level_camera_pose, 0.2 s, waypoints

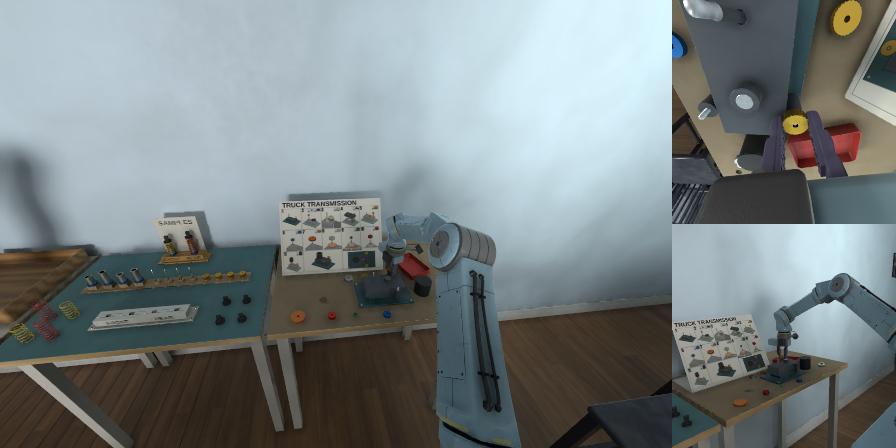R 211 610 693, 0 100 0, -40 0 92, 23. Camera 1488, 0 51 86, 100 0 0
R553653423500600500460500592023

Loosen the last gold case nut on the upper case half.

R552653422500600500491500600038
